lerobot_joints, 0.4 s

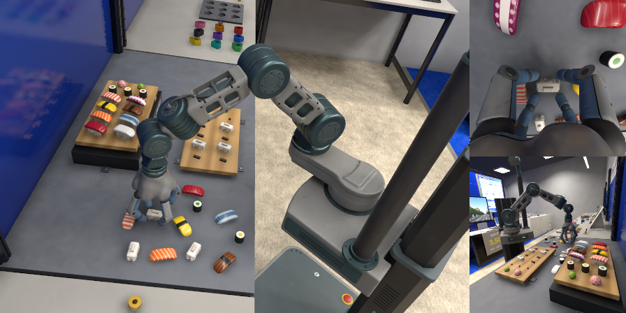R joints -3 -63 42 86 0 52 -106, 413 417 824, 0 0 -100, -99 15 0, 53, tips 0 -36 158, 36 0 158, 0 36 158, -36 0 158. Torso joints 551. Base. Camera -125 830 1660, 44 -60 -67, -72 -68 13
{"j1.pos": -2.6, "j2.pos": -62.7, "j3.pos": 41.9, "j4.pos": 86.1, "j5.pos": -0.3, "j6.pos": 51.9, "j7.pos": -105.7, "grip.pos": 33, "thumb_x.pos": 0.0, "thumb_y.pos": -35.9, "thumb_z.pos": 157.9, "index_x.pos": 36.1, "index_y.pos": 0.0, "index_z.pos": 157.6, "middle_x.pos": 0.0, "middle_y.pos": 36.1, "middle_z.pos": 157.5, "ring_x.pos": -36.3, "ring_y.pos": 0.0, "ring_z.pos": 157.7, "t1.pos": 551.0, "forward.pos": 0.0, "left.pos": 0.0, "turn_left.pos": 0.0}

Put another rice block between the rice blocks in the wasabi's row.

{"j1.pos": -2.5, "j2.pos": -62.7, "j3.pos": 42.4, "j4.pos": 86.2, "j5.pos": -0.3, "j6.pos": 51.3, "j7.pos": -105.7, "grip.pos": 27, "thumb_x.pos": 0.0, "thumb_y.pos": -29.9, "thumb_z.pos": 157.9, "index_x.pos": 31.1, "index_y.pos": 0.0, "index_z.pos": 157.6, "middle_x.pos": 0.0, "middle_y.pos": 31.1, "middle_z.pos": 157.5, "ring_x.pos": -30.3, "ring_y.pos": 0.0, "ring_z.pos": 157.7, "t1.pos": 551.1, "forward.pos": 0.0, "left.pos": 0.0, "turn_left.pos": 0.0}
